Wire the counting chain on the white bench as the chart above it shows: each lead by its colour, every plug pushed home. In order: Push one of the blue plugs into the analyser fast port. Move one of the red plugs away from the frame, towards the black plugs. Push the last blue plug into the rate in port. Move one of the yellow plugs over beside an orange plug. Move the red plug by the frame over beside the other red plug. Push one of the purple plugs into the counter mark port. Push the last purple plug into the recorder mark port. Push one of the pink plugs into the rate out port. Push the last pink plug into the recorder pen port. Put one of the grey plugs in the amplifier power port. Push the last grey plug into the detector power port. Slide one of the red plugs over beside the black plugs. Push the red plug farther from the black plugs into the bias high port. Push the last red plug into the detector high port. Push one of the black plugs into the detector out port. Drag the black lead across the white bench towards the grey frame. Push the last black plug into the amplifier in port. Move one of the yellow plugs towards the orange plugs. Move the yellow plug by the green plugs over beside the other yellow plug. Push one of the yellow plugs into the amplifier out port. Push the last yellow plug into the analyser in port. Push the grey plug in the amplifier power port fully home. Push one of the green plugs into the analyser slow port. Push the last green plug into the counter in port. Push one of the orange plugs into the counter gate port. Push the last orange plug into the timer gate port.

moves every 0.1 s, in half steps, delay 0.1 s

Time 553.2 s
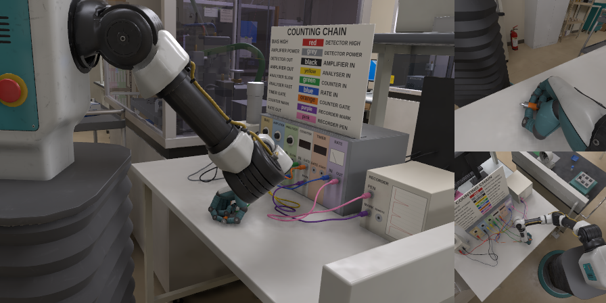C515 R502614490481585451407500537001t518534606i519557607m507543570r491540562l479539557e514557433

Rm500500497r500500497l501501498
R499500498i503484491m500500497l501501498
Rt501516491m500500497r499500497l500501498
hold
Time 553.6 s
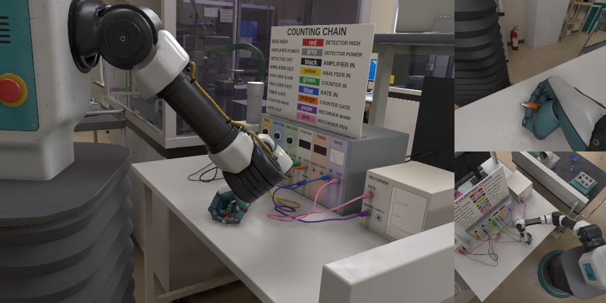C515 R502614490481585451407500537001t518534606i519557607m507543566r491540559l479540554e513557433

Rm500501498r500501498l500500498
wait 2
R498496499m500501499r499501499l500501499
R494492502498502501500t501515492i503485492
R484486509498506501500i503486492r499501499
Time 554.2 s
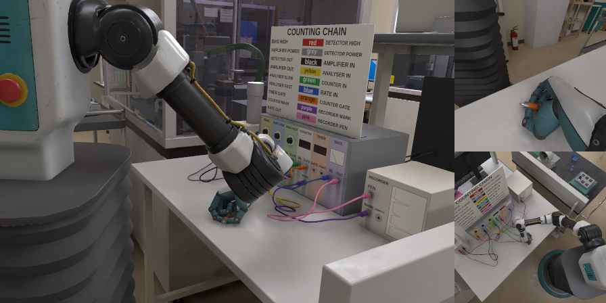C515 R502614490481585451407500537001t518534606i519556608m507545563r490541557l479541552e513557433

R472482519498510501500t501512493i503487493r500501499l500501499
R459476533499518498500t500508496i502491496m500500499
R455468546499526498500t500506497i501493497r500501499
R462458555499538498500
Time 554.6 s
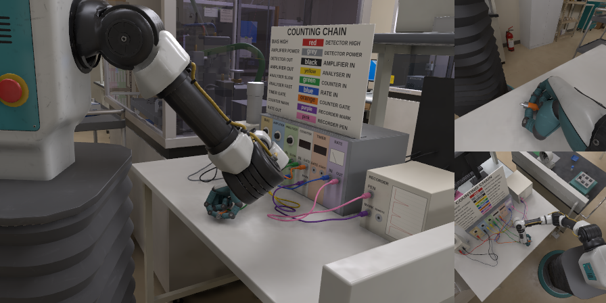C515 R497611494477584452410500543002t518534607i518557608m507545563r490542556l478542551e513557433

R474450560502546499500
R495438560502554499500t500507496i502492495
R511428559500558500500t500509496i502491495
R526424553496558499500t500510495i502489494m500500501
